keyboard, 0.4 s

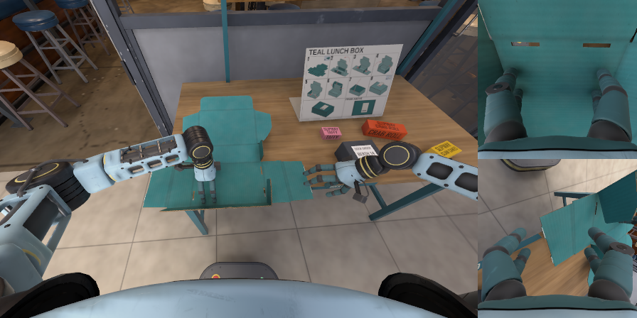R 264 513 267, -53 84 11, -84 -54 10, 90, tips 18 -53 131, 19 53 131, -19 53 131, -19 -53 131. L -107 561 297, 0 100 0, -6 0 100, 112, tips 19 66 131, 19 -66 131, -19 -66 131, -19 66 131. Base. Head 0 54. Camera 1356, 0 81 58, 100 0 0

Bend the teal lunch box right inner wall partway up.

R> d48 f72 s20 k1 e2 j6 x1 L> x11 middle 0 1 1
